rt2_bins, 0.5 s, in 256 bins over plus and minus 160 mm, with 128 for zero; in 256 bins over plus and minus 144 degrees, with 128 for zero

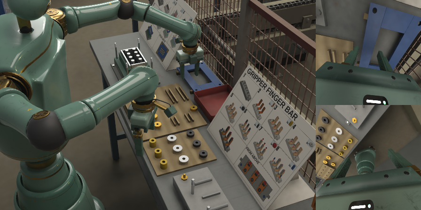R 472 -246 220, 0 -1 -100, -17 -98 1, 110. L 589 385 38, 1 -1 -100, 91 41 1, 55. Base. Camera 607 -1144 1041, -8 79 -61, 100 9 -2

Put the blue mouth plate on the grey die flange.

0 128 128 128 128 128 128 0 127 128 115 128 128 128 127 128 128 128
